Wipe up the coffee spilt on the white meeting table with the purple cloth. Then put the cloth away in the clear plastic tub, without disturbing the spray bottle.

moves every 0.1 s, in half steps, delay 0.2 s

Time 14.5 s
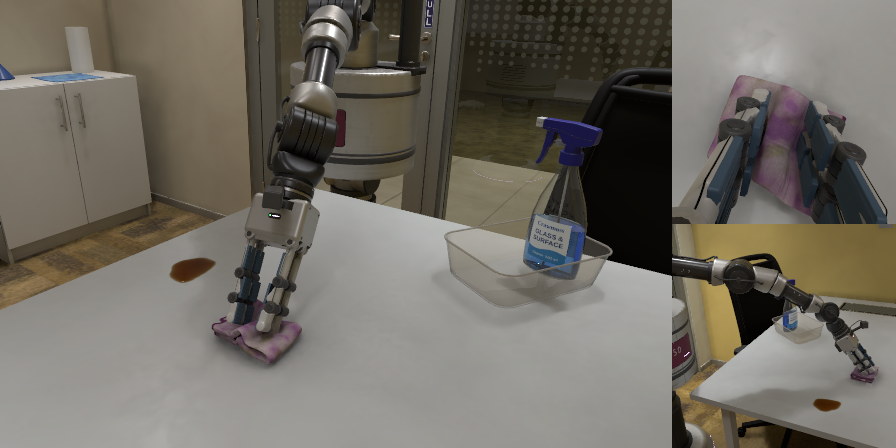C523 R475600397476580445408500540028e499512505

R499508502502502501490
R500508503502500501490
R500508503500500500492
R500508503501500498493
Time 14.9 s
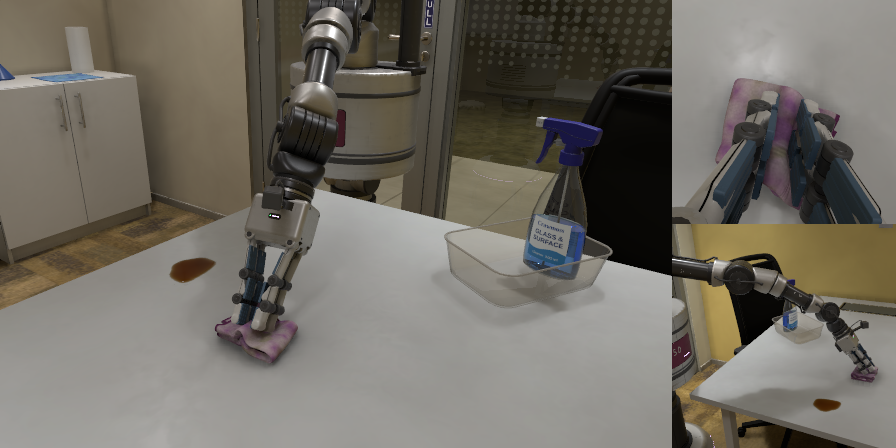C523 R475600397476580445408500540014e499513505

R500508503501500498494
R500510503502500501494
R499508504502500501494
hold
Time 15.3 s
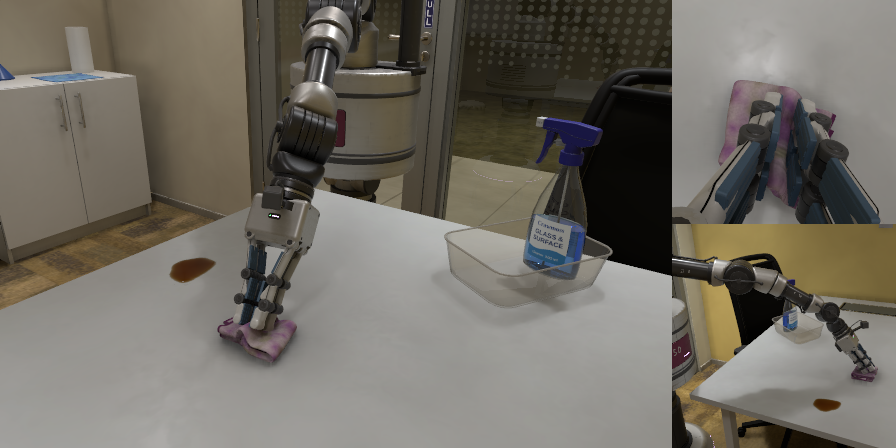C523 R475600397476580445409500540012e499513505

hold
hold
R496496507502496504500
R491480516504490508500
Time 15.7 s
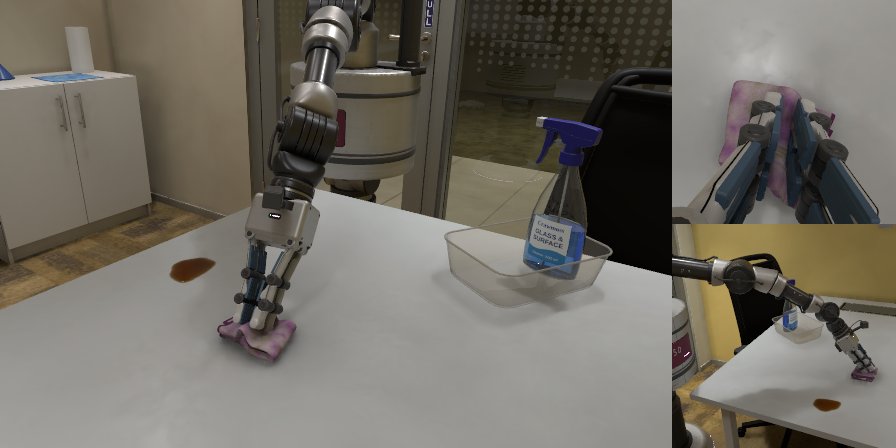C523 R475600397476580445408500540012e499512505

R483456530504484511500
R475438542503478513500
R464438564503470513500
R460452579504470508500
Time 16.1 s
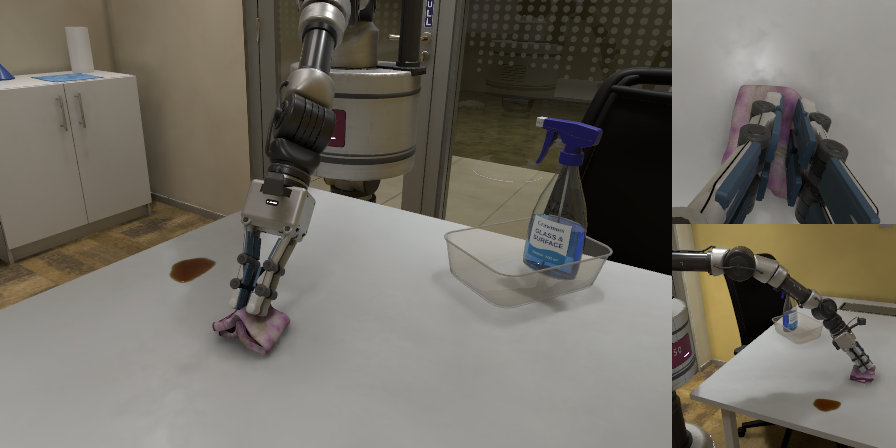C523 R471592402476579444405493531011e496494505

R469474568504476501500
R480492546503486500500
R486504532503490500500
R486502530503492500500
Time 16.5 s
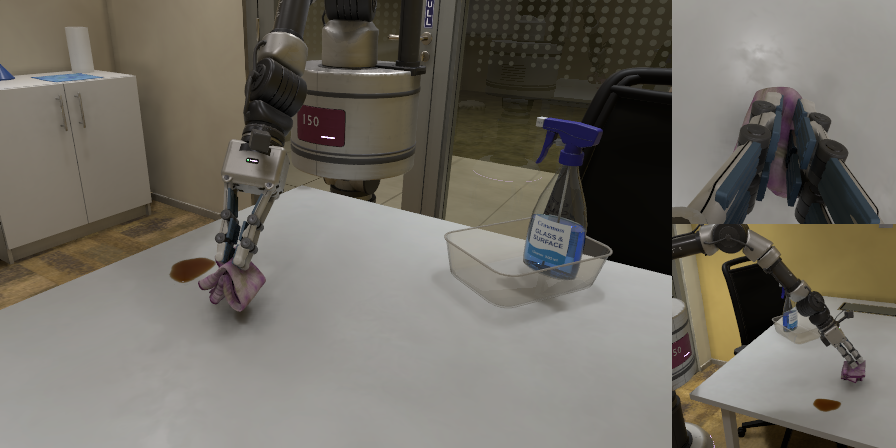C523 R465585415483579442402490515011e489477509

R484502531503490500500
R487500528503490497500
R486504530504490495500
R474518549508484494500
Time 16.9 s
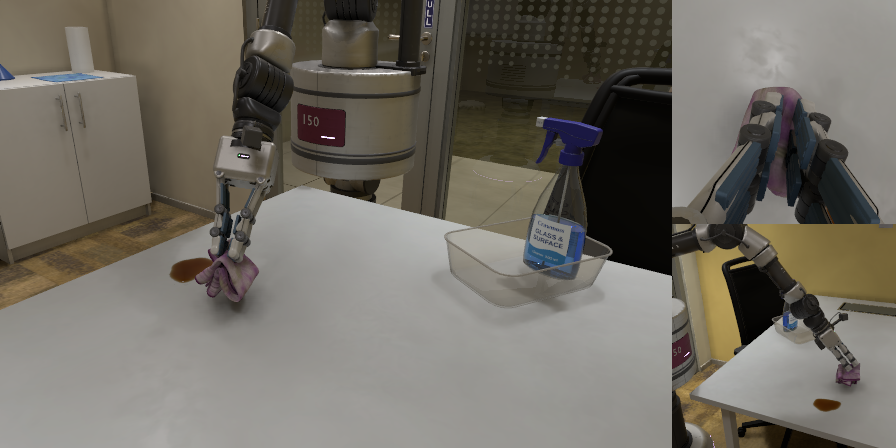C523 R461586420487580442401490509011e485473511

R465538573512476489500
R461552574513472488500
R469560562513474490500
R480554543511480493500
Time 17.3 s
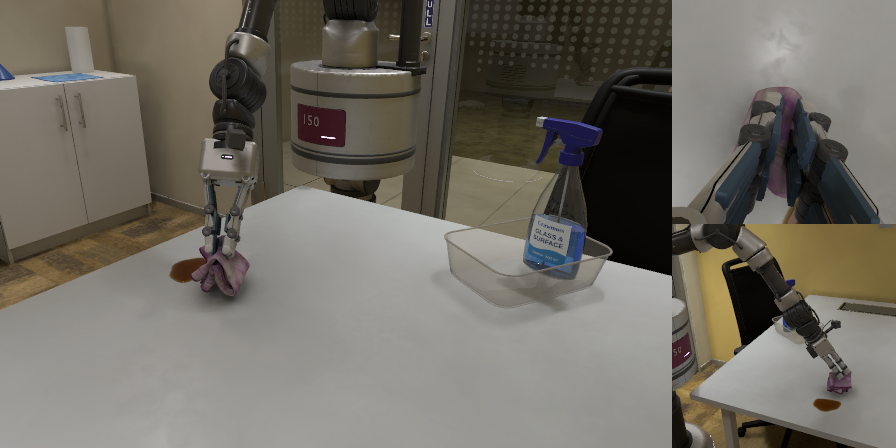C523 R455592432500584446400496495011e475474514

R488542529508484496500
R493524515504490498500
hold
hold
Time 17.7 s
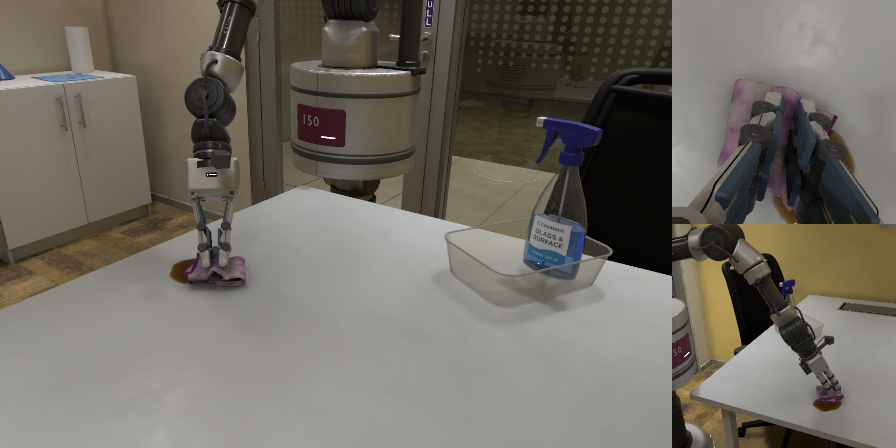C523 R452600439508587451401500484011e469480515

hold
R500508503
R493508499
R481508495
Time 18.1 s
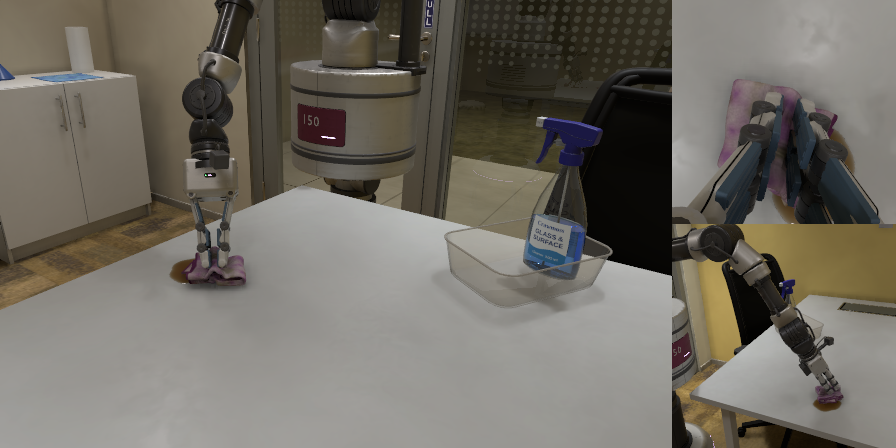C523 R452600439508587451401500484011e469480515

R463508488
R450508482
R439508483
R438508490
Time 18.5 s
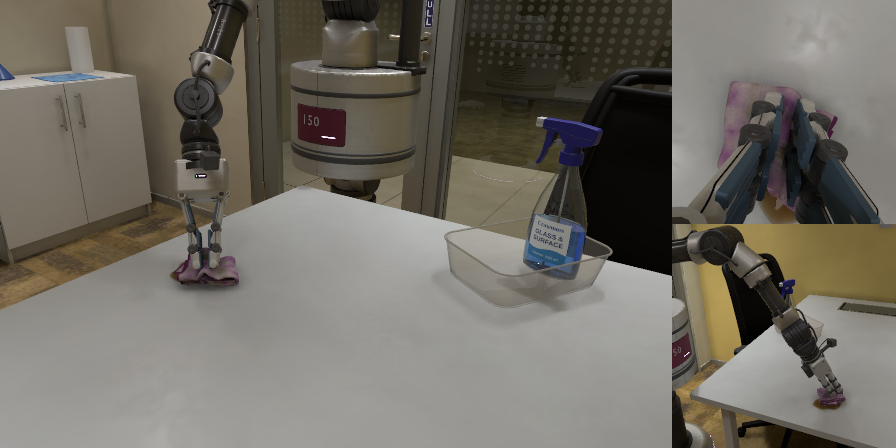C523 R445600437509587452401500483011e466483516

R443508512
R453508537
R468508557
R483508567
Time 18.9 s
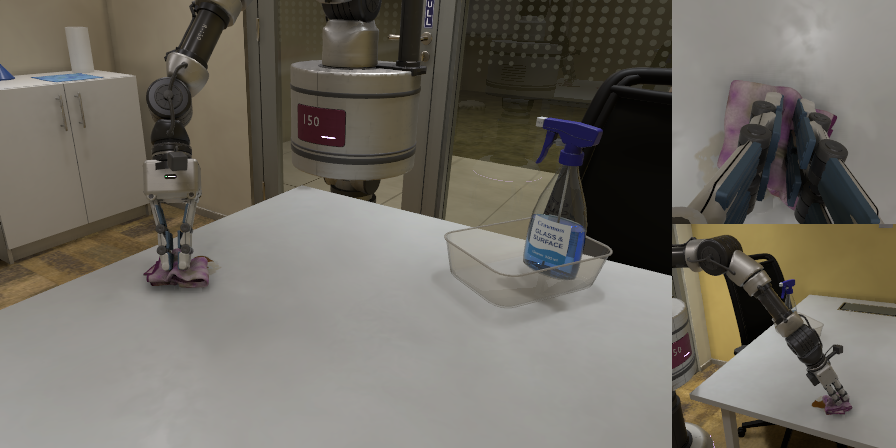C523 R434600439509587451401500483011e461487519

R506510568
R529510561
R549510547
R564510530
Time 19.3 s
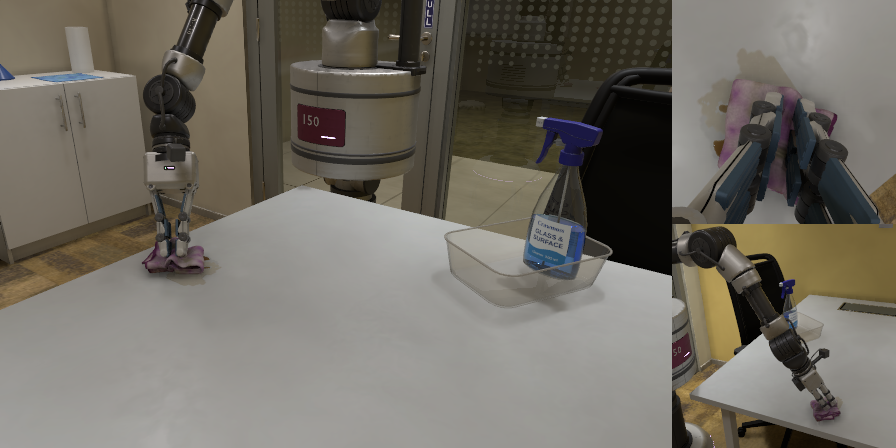C523 R434600451508586450401499484011e458479523

R567510501
R562510479
R540510455
R513510441
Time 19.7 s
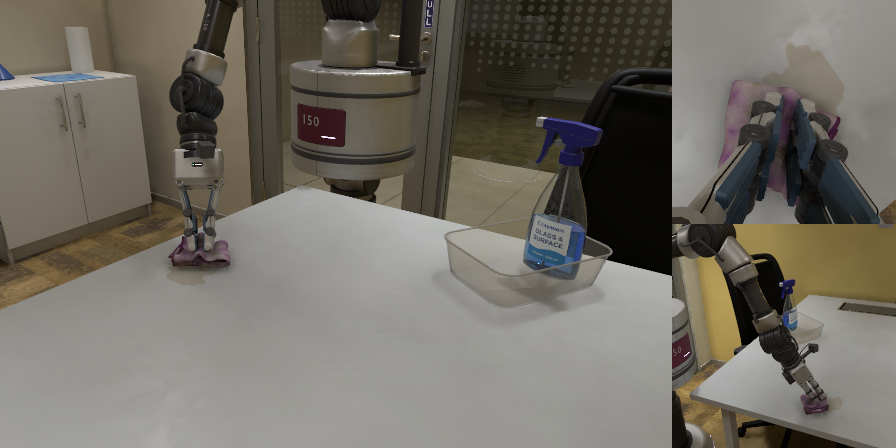C523 R445600452507587451401499484011e463475520

R488508433
R476508433
R460508442
R448508459
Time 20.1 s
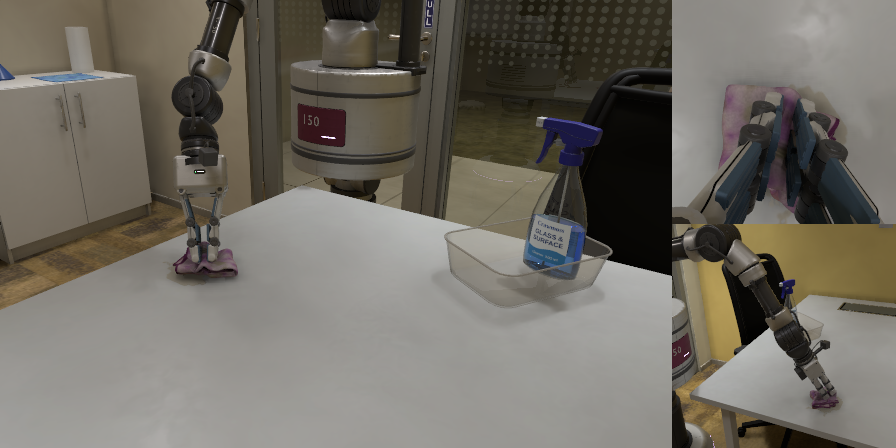C523 R445600441509587452401500483011e465481517

R445508493
R451508527
R465508551
R482508565
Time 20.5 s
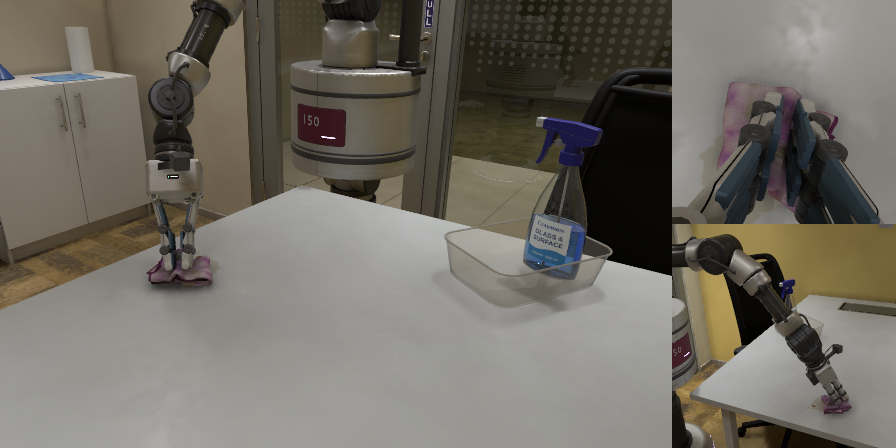C523 R435600439509587451401500483011e461486519

R506508568
R528510560
R549510544
R563510527
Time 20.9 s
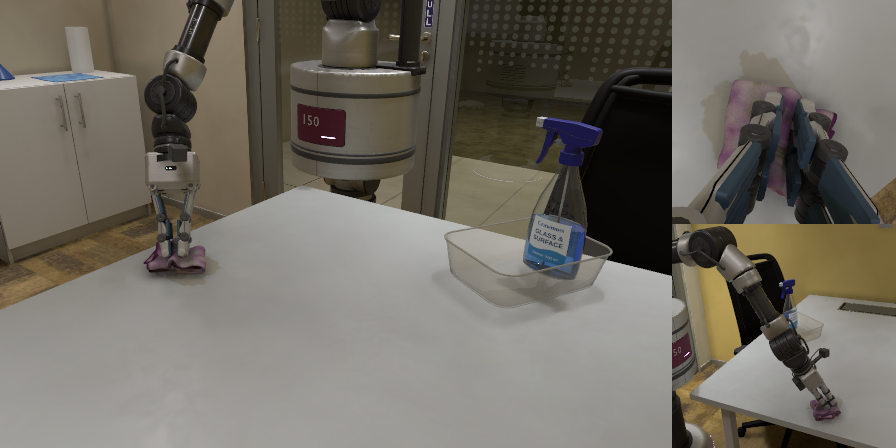C523 R434600450508586450401499483011e458479522

R564510499
R556510471
R530510449
R503510437
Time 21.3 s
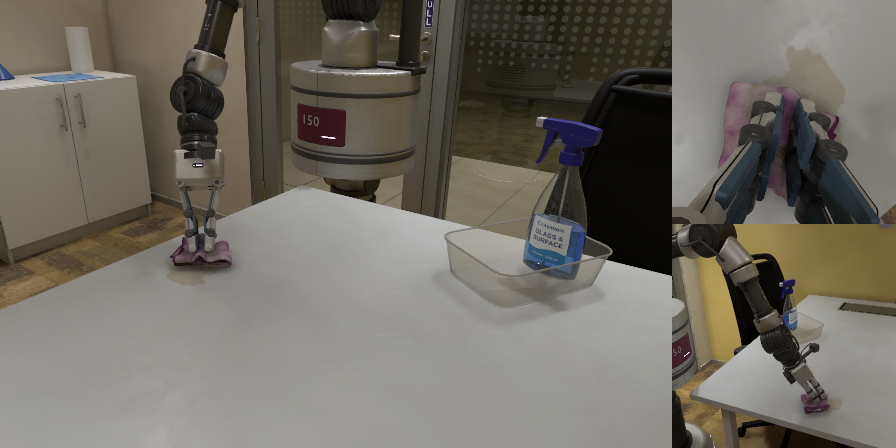C523 R445600451507587451401499484011e464475520

R480508434
R467508436
R455508457
R448508485
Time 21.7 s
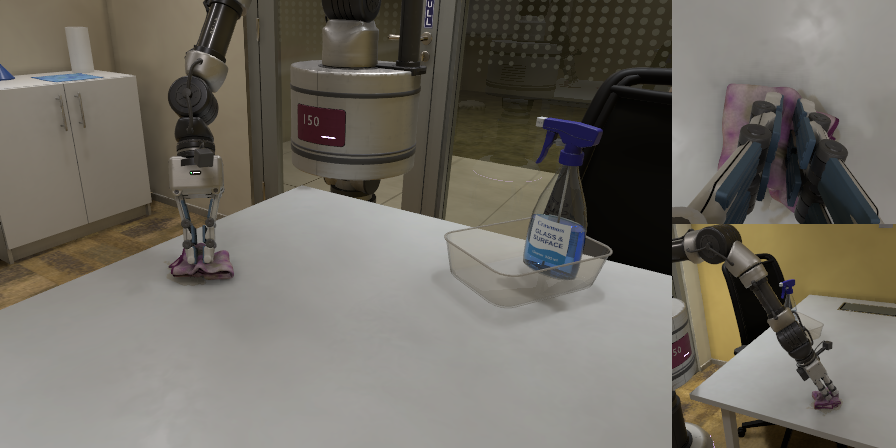C523 R443600440509587452401501483011e465483517

R467508517
R498508540
R532508543
R557508532
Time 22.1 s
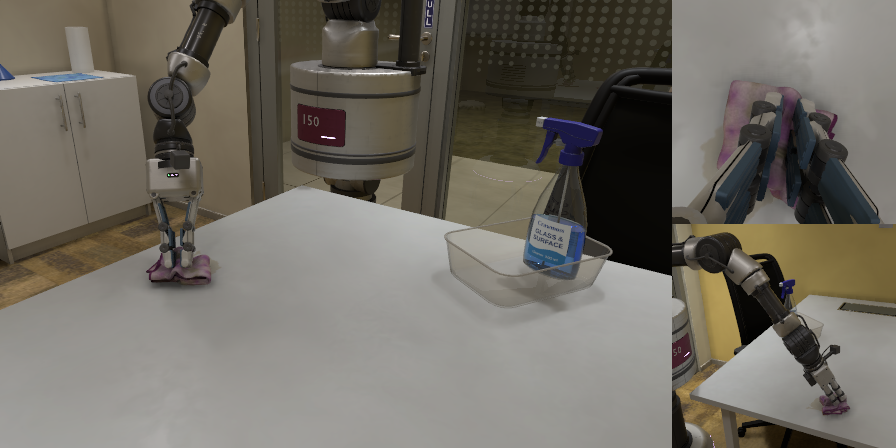C523 R437600441508587451401500483011e462484519

R571510515
R576510503
R575510498
R574510496
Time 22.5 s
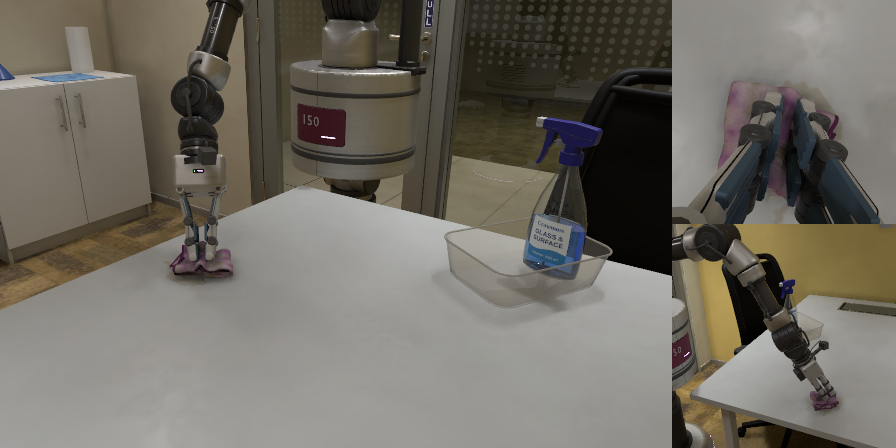C523 R449600445507587451401499484011e467477517

R565510497
R554510498
R534510500
hold
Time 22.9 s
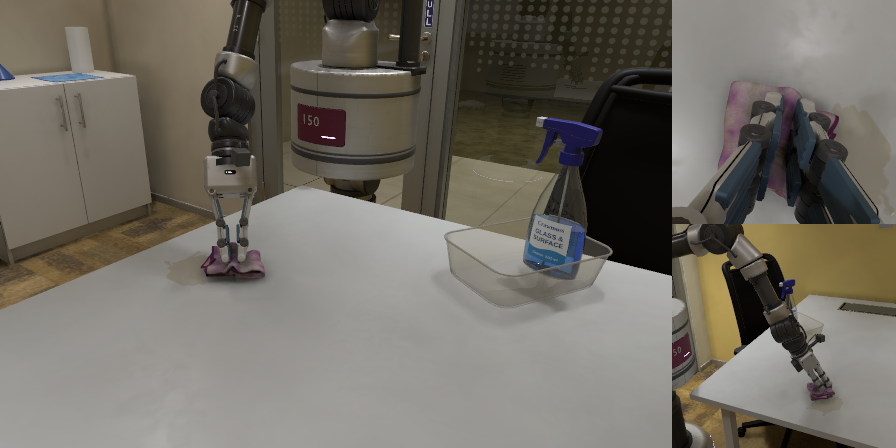C523 R460600444507587451401499483011e474475515

R509510502
hold
hold
R522500502501492498500
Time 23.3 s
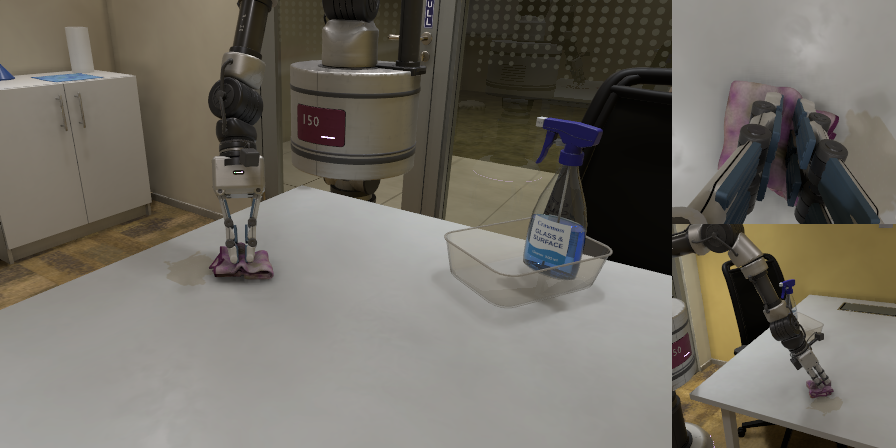C523 R462600444507587451401499483011e474474514

R537488502501482498500
R556472502500472500500
R566458503500466503500
R573452504499462504500
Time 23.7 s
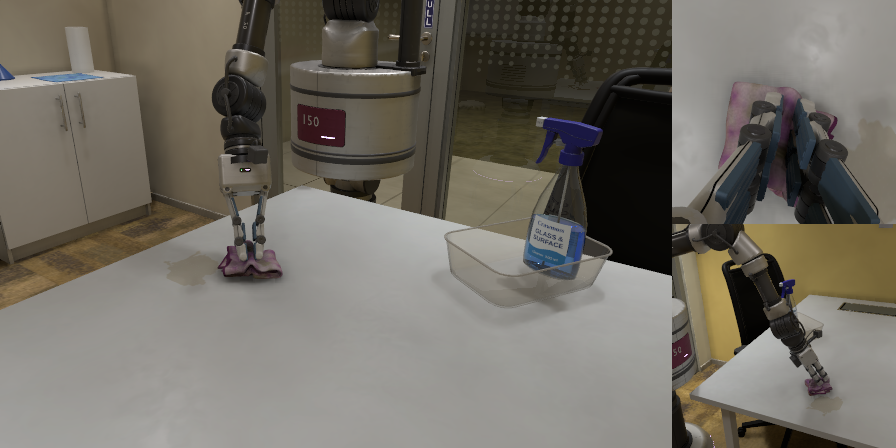C523 R468597444513587452404499473011e476471515

R577454502497460503500
R578456500496458502500
R578458500497458500500
R578460500499460502500
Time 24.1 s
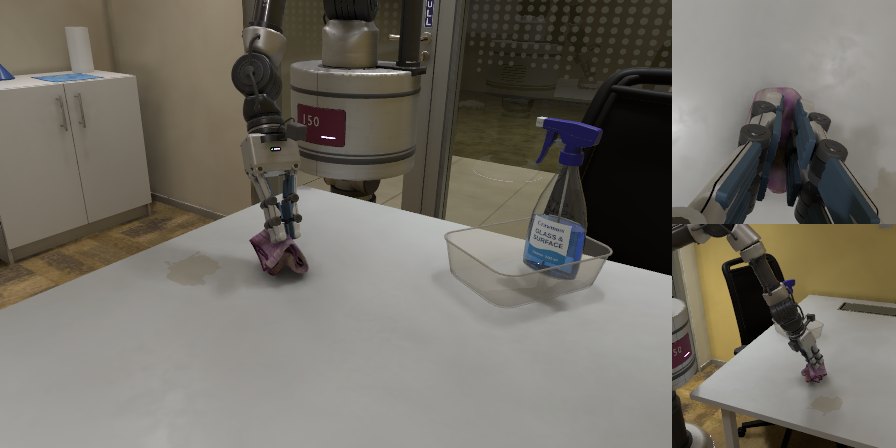C523 R484588445523587456415496448011e483463515

R579462499499460502500
R581464497496458502500
R582464496494458500500
R583466497496460499500
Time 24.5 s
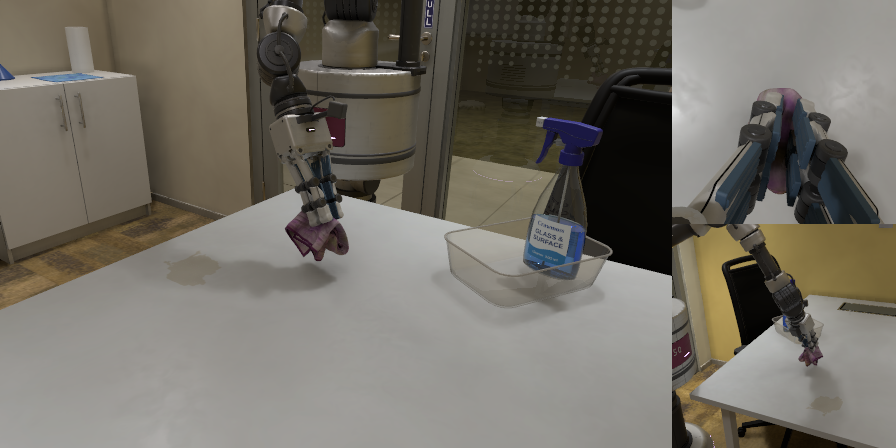C523 R500580445533586462433494426011e490458516

R583466497497460500500
R582468496496460502500
R582470493494460500500
R583472494494460500500
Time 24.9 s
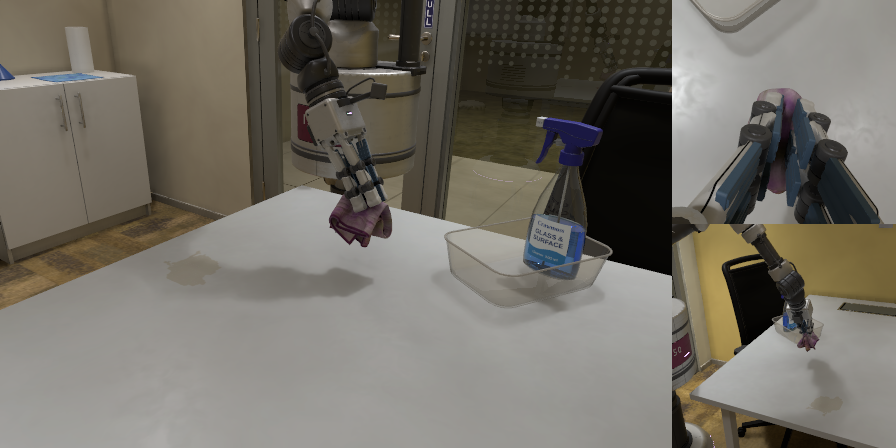C523 R517573444542586470456491411011e498455516

R585474495494458500500
R586476494494458500500
R583480494497460500500
R586484494497460500500
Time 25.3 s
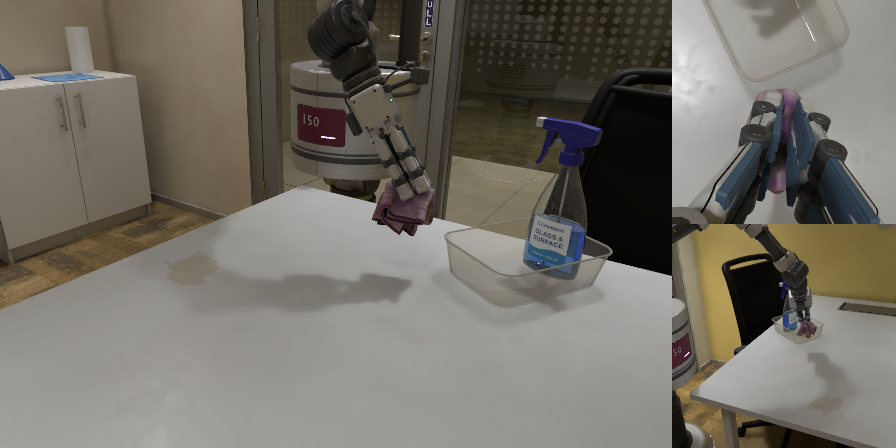C523 R535567443549585480483487402011e506456515

R587488492496460502500
R587492492494460500500
R586500491494460500500
R580508492496464502500
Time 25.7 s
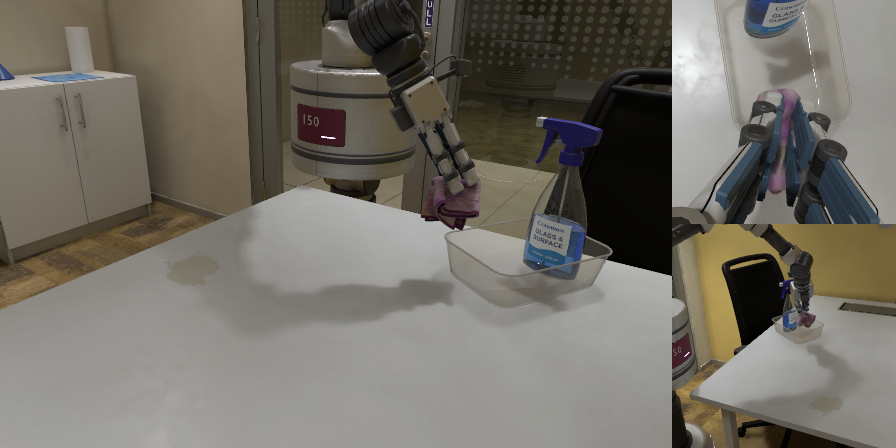C523 R553564442552585492511484402010e515461513

R573516491496468502500
R559518492497474500500
R541518495497480500500
R521512497500488500500
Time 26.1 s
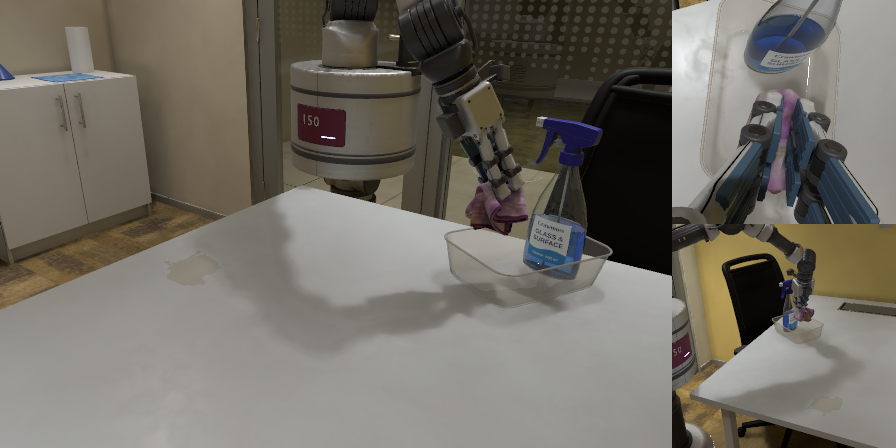C523 R568567440551586502533482407010e523471509

R508504499500494500500
hold
hold
hold
